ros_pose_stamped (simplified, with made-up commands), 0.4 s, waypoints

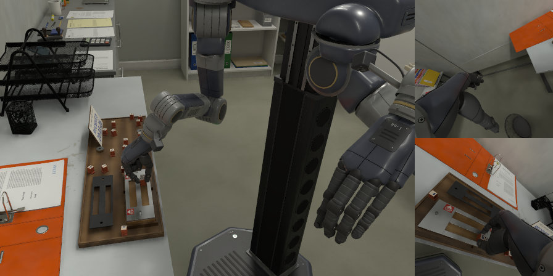R 365 -140 801, -16 6 -99, 81 -56 -17, 3, tips 15 34 125, 16 59 125, 7 44 66, -10 41 59, -22 40 54. L 322 430 1111, 0 0 -100, -100 0 0, 96, tips 15 12 123, 21 -106 124, 4 -106 125, -13 -107 122, -28 -104 102. Base. Camera 724 607 1461, -52 -66 -54, -80 60 4
right_pose: {position: {x: 0.3645, y: -0.1403, z: 0.8010}, orientation: {x: -0.882, y: -0.463, z: 0.056, w: 0.066}}
right_gripper: {position: 0.0026}
right_thumb: {thumb_x: 0.0153, thumb_y: 0.0340, thumb_z: 0.1246}
right_index: {index_x: 0.0157, index_y: 0.0589, index_z: 0.1254}
right_middle: {middle_x: 0.0068, middle_y: 0.0444, middle_z: 0.0662}
right_ring: {ring_x: -0.0097, ring_y: 0.0406, ring_z: 0.0592}
right_little: {little_x: -0.0216, little_y: 0.0405, little_z: 0.0539}
left_pose: {position: {x: 0.3217, y: 0.4298, z: 1.1111}, orientation: {x: 0.707, y: -0.707, z: 0.000, w: 0.002}}
left_gripper: {position: 0.0960}
left_thumb: {thumb_x: 0.0150, thumb_y: 0.0120, thumb_z: 0.1231}
left_index: {index_x: 0.0211, index_y: -0.1057, index_z: 0.1242}
left_middle: {middle_x: 0.0040, middle_y: -0.1062, middle_z: 0.1253}
left_ring: {ring_x: -0.0125, ring_y: -0.1069, ring_z: 0.1215}
left_little: {little_x: -0.0281, little_y: -0.1044, little_z: 0.1022}
base: {forward: 0.0000, left: 0.0000, turn_left: 0.000}

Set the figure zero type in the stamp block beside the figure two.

right_pose: {position: {x: 0.3645, y: -0.1419, z: 0.7972}, orientation: {x: -0.882, y: -0.467, z: 0.040, w: 0.043}}
right_gripper: {position: 0.0000}
right_thumb: {thumb_x: 0.0159, thumb_y: 0.0402, thumb_z: 0.1224}
right_index: {index_x: 0.0165, index_y: 0.0536, index_z: 0.1237}
right_middle: {middle_x: 0.0068, middle_y: 0.0443, middle_z: 0.0660}
right_ring: {ring_x: -0.0099, ring_y: 0.0404, ring_z: 0.0598}
right_little: {little_x: -0.0213, little_y: 0.0404, little_z: 0.0538}
left_pose: {position: {x: 0.3219, y: 0.4302, z: 1.1109}, orientation: {x: 0.707, y: -0.707, z: 0.000, w: 0.001}}
